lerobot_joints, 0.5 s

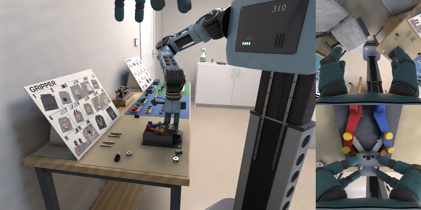R joints 41 67 -82 130 -129 75 17, 296 -221 52, 0 0 -100, -63 -77 1, 34, tips 19 -25 109, 19 25 110, -19 25 110, -19 -25 110. L joints 113 10 -92 49 -74 106 -49, 563 87 448, 0 0 -100, 0 -100 0, 112, tips 19 66 131, 19 -66 131, -19 -66 131, -19 66 131. Torso joints 784. Base. Camera 695 350 401, -47 -82 -33, -87 50 0
{"right_j1.pos": 41.2, "right_j2.pos": 66.6, "right_j3.pos": -82.2, "right_j4.pos": 129.7, "right_j5.pos": -129.2, "right_j6.pos": 74.9, "right_j7.pos": 16.5, "right_grip.pos": 31, "right_thumb_x.pos": 18.6, "right_thumb_y.pos": -24.9, "right_thumb_z.pos": 109.4, "right_index_x.pos": 18.6, "right_index_y.pos": 25.4, "right_index_z.pos": 109.9, "right_middle_x.pos": -18.6, "right_middle_y.pos": 25.4, "right_middle_z.pos": 110.1, "right_ring_x.pos": -18.6, "right_ring_y.pos": -24.8, "right_ring_z.pos": 109.9, "left_j1.pos": 113.0, "left_j2.pos": 10.0, "left_j3.pos": -91.9, "left_j4.pos": 48.9, "left_j5.pos": -74.0, "left_j6.pos": 106.4, "left_j7.pos": -49.2, "left_grip.pos": 100, "left_thumb_x.pos": 18.6, "left_thumb_y.pos": 66.1, "left_thumb_z.pos": 131.0, "left_index_x.pos": 18.6, "left_index_y.pos": -66.1, "left_index_z.pos": 131.0, "left_middle_x.pos": -18.6, "left_middle_y.pos": -66.1, "left_middle_z.pos": 131.0, "left_ring_x.pos": -18.6, "left_ring_y.pos": 66.2, "left_ring_z.pos": 131.0, "t1.pos": 784.0, "forward.pos": 0.0, "left.pos": 0.0, "turn_left.pos": 0.0}

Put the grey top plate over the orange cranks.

{"right_j1.pos": 40.7, "right_j2.pos": 66.0, "right_j3.pos": -82.5, "right_j4.pos": 128.6, "right_j5.pos": -130.0, "right_j6.pos": 74.2, "right_j7.pos": 16.4, "right_grip.pos": 17, "right_thumb_x.pos": 18.6, "right_thumb_y.pos": -22.9, "right_thumb_z.pos": 108.9, "right_index_x.pos": 18.6, "right_index_y.pos": 22.9, "right_index_z.pos": 108.9, "right_middle_x.pos": -18.6, "right_middle_y.pos": 22.9, "right_middle_z.pos": 108.6, "right_ring_x.pos": -18.6, "right_ring_y.pos": -21.3, "right_ring_z.pos": 108.9, "left_j1.pos": 113.0, "left_j2.pos": 10.0, "left_j3.pos": -91.9, "left_j4.pos": 48.8, "left_j5.pos": -74.0, "left_j6.pos": 106.4, "left_j7.pos": -49.2, "left_grip.pos": 100, "left_thumb_x.pos": 18.6, "left_thumb_y.pos": 66.1, "left_thumb_z.pos": 131.0, "left_index_x.pos": 18.6, "left_index_y.pos": -66.1, "left_index_z.pos": 131.0, "left_middle_x.pos": -18.6, "left_middle_y.pos": -66.1, "left_middle_z.pos": 131.0, "left_ring_x.pos": -18.6, "left_ring_y.pos": 66.2, "left_ring_z.pos": 131.0, "t1.pos": 784.0, "forward.pos": 0.1, "left.pos": 0.0, "turn_left.pos": 0.0}
